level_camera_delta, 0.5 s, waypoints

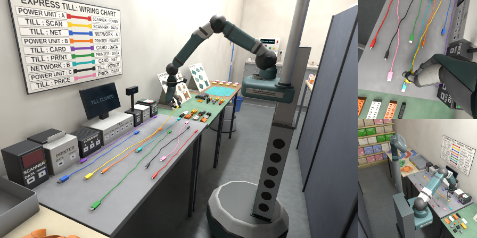R 3 428 1349, 44 80 40, -60 60 -54, 0, tips 47 41 120, 21 48 120, 5 36 70. Base. Camera 1343, 2 36 93, 100 -5 0

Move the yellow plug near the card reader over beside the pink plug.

R523557488500516500500t491502501i500498499m500500500 B500500500
